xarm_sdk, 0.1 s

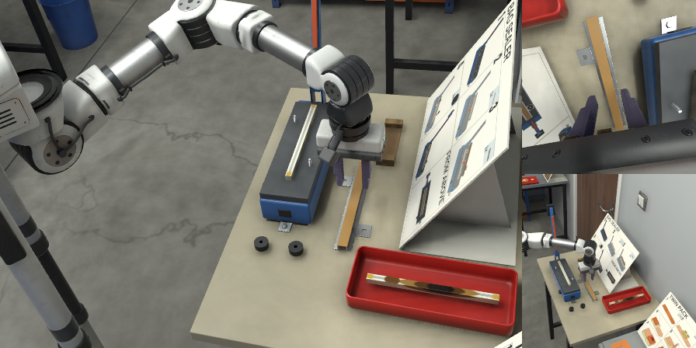R 692 -304 71, 0 1 -100, -70 72 1, 36. Base. Camera 224 -1037 941, 27 67 -69, 86 -48 -14
arm.set_servo_cartesian([691.5, -304.1, 70.7, 179.7, 0.3, -135.8])
arm.set_gripper_position(278)
base.move(0.0, 0.0, 0.0)

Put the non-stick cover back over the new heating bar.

arm.set_servo_cartesian([691.4, -304.0, 40.6, 179.7, 0.3, -135.8])
base.move(0.1, 0.2, 0.0)
